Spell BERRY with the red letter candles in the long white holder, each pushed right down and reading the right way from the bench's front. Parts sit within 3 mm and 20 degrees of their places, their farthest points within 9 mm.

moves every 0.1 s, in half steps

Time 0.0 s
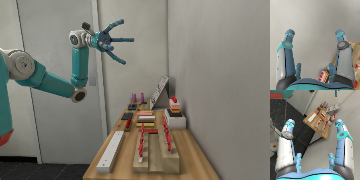C508 R476506249503543590599510492126t500427623i572500623m500572623r428500623e416524184 L489475384588522458453533418126t500573623i573500623m500427623r427500623e417525436

R498498500 L498498500t500499500i499500500m500501500r501500500
L500500498496500502500t500491500i491500500m500509500r509500500
L504506496492498503500t500488500i488500500m500512500r512500500
L513518491485494513500t500489500i489500500m500511500r511500500
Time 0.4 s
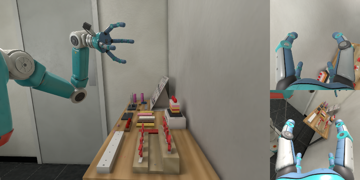C508 R475506249503543590599510492126t500427623i572500623m500572623r428500623e416524184 L490476383588522458453528416112t500563623i563500624m500437624r437500624e417526435

L522530486479492524500t500492500i489500500m500511500r511500500
L532540479478490536500t500494500i489500500m500511500r511500500
L543552472483488549500t500495500i489500500m500511500r511500500
L547560469486486555500t500495500i489500500m500511500r511500500
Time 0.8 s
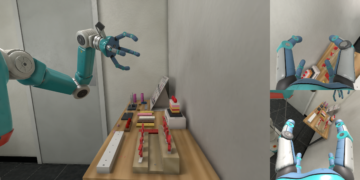C508 R475506249503543590599510492126t500427623i572500623m500572623r428500623e416524184 L497487378582542461456503410092t500555624i550500623m500450623r450500623e422520437

L550564467488484555500t500494500i489500500m500511500r511500500
L550566465490480555500t500492500i489500500m500511500r511500500
L548566467492478556500t500491500i488500500m500512500r512500500
L548568467494474556500t500491500i488500500m500512500r512500500e570442479
